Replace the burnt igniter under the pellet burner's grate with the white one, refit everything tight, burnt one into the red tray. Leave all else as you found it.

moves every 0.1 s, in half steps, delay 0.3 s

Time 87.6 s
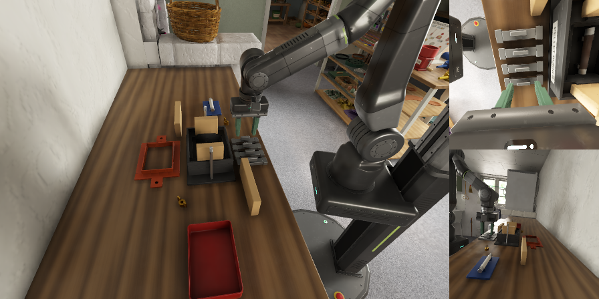C542 R521612399500600500401500486044e594498383

R415490450
R412508448
R415528450
R428542457
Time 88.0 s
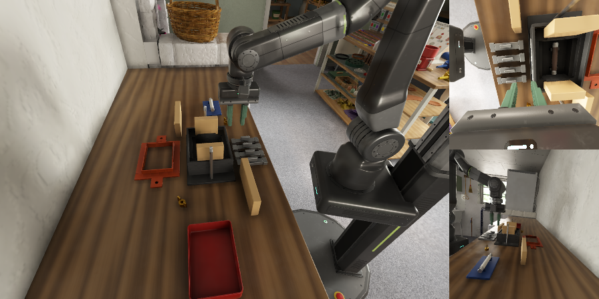C542 R507602390500600501401500486028e589500381

R453546473500502500500
R479544487
R495534496499500502500
R501522498
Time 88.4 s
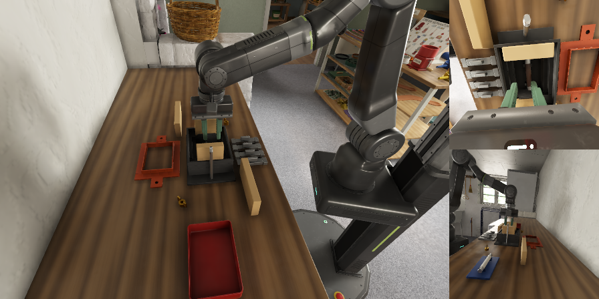C542 R492610381501600501401501486028e572506376

R502510501
hold
hold
hold
